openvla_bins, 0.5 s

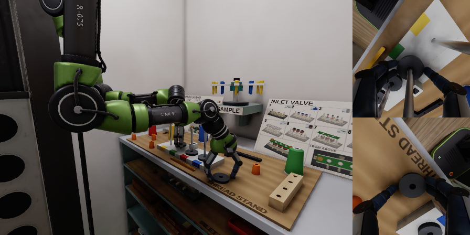R 160 201 570, 1 98 18, -100 1 -5, 60, tips 0 -40 146, 12 38 147, -12 38 147. L 21 119 792, 2 98 17, 21 -18 96, 53, tips 0 34 146, 12 -35 146, -12 -36 147. Base. Camera 327, -1 -98 -18

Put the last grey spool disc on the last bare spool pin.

128 127 128 128 128 128 76 128 130 128 128 123 128 128 123 128 124 107 128 128 130 128 133 128 133 128 128 124 128 128 125 128 128 128 128
